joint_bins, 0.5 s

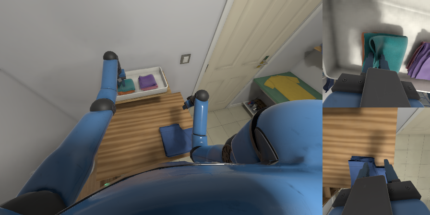R joints 20 5 116 10 -103 -27, 491 -327 1063, 34 6 -94, 18 -98 0, 45. L joints -9 60 45 -2 -100 9, 739 117 1169, 8 2 -100, 0 -100 -2, 20. Torso joints 837. Base. Camera 98 -18 1749, 53 -14 -84, -26 -97 0

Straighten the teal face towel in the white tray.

128 128 128 128 128 128 123 136 126 131 155 129 127 22 128 128 128 128
